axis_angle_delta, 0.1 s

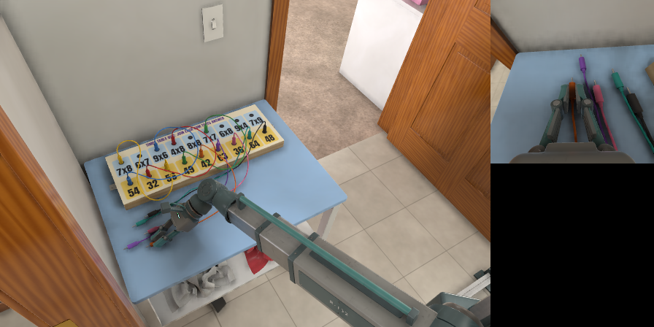R 718 -236 18, 64 52 -57, 63 -78 0, 11. Base. Camera 378 222 1030, 11 -62 -78, -98 -20 2

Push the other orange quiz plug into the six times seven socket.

position: 0.1 -0.1 1.7; rotation: -0.62 0.67 0.41 1.8; gripper: 0.0
base: 0.0 0.0 0.0
